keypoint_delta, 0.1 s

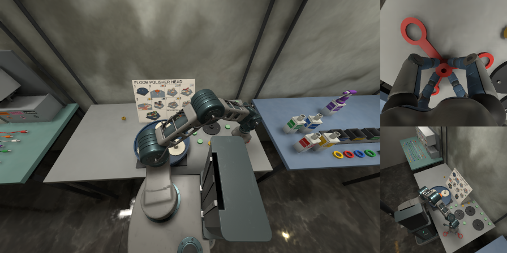R 293 713 412, 0 100 0, -13 0 99, 32, tips 0 -25 156, 26 0 157, 0 26 157, -25 0 157. Base. Head -90 52. Camera 741, 0 79 62, 100 0 0

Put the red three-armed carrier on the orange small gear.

R499495500497500515501501485t500526485i460500473m500458472r540500473 B500500500 E501500
